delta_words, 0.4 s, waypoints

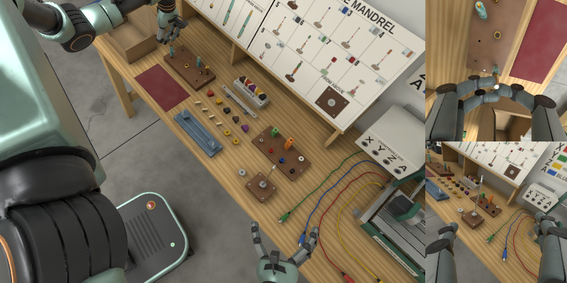R 209 732 116, 34 36 87, 90 -39 -19, 126, tips 0 -75 146, 12 74 147, -12 74 147. L -131 812 826, -5 100 1, -59 -2 -81, 0, tips 0 9 130, 12 -9 132, -12 -1 128. Base. Camera 927, 4 90 44, 100 -4 0

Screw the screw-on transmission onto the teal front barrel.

R right 0 tipaway 0 L left 1 down 3 near 4 tipaway 1 ccw 37 tipright 1t500488491i500515490m500505496 B500500500
